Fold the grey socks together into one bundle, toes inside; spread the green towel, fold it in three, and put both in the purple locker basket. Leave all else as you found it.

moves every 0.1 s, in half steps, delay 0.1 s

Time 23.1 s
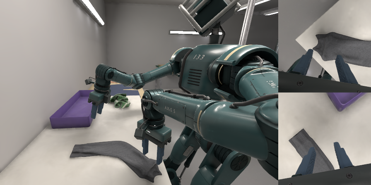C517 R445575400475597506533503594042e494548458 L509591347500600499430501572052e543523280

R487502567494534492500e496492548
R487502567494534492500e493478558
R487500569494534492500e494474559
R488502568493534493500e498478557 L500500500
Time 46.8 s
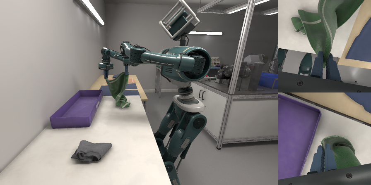C517 R427554532489599512573499568004e485521575 L473544523498599515488485598008e494506443

R498424504512464507500e504426507 L518438524513500501500e506470501
R498424504512464507500e509426506 L517440525513500501500
R498424504512464507500e508432502 L517438525513500501500
R499424503512464507500e509444499 L518440524513500501500
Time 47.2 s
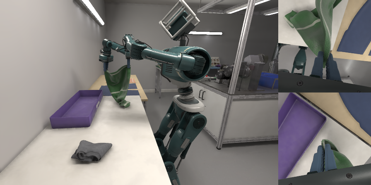C517 R426538533480597517553496585004e487506576 L477531528497597524488476596008e496500444

R498424501512464507500e511446498 L518438524513500501500
R498424504512466507500e513446498 L518440524513500501500
R498422504512466507500e512452497 L517438525514500503500
R498424501512464507500e512460497 L517438525514500503500
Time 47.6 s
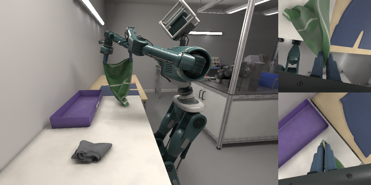C517 R426523533472594519533491594004e489497576 L480519532496595532488468594009e497496446

R498424501513464505500 L518438524513500501500
R498424501513466505500 L518438524513500501500
R498424501512466507500e518454495 L517438522513500501500
R498430501512466507500e522454497 L516444520513500501500
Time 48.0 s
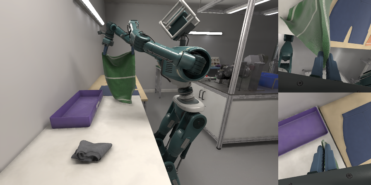C517 R426507533463591519508482598004e491489575 L484506537495591541489459591009e500490448

R498436501509470506500 L515448519511500502500
R497452499508478504500 L511460517508500502500
R498466501505484504500 L508472512506500501500
R498482501 L503486505
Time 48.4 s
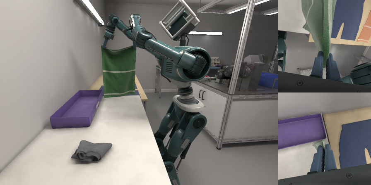C517 R425494534455588517489476596004e495481574 L487495541494588547489452587009e503485451

hold
R499500498502498499500
hold
hold
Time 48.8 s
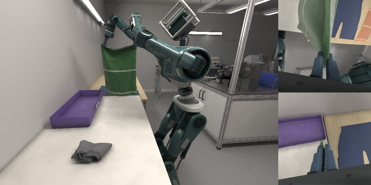C517 R425493534455588517487475596004e495481573 L487495541494588548489452587009e503485451

hold
hold
hold
hold
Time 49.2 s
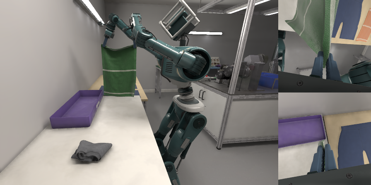C517 R425493534455588517488475596004e495481573 L487495541494588548489452587009e503485451

hold
hold
hold
hold
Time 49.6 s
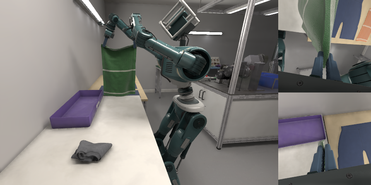C517 R425493534455588517488475596004e495481573 L487495541494588548489452587009e503485451

hold
hold
hold
hold
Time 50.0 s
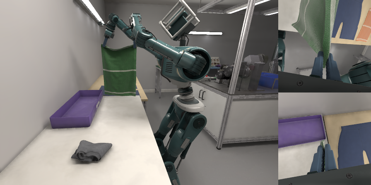C517 R425493534455588517488475596004e495481573 L487495541494588548489452587009e503485451

hold
hold
hold
hold
